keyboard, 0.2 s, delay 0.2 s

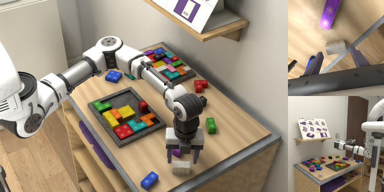R 123 878 709, 0 100 0, 100 0 -4, 69. Base. Camera 953, 0 65 76, 100 0 0

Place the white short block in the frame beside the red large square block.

> f10
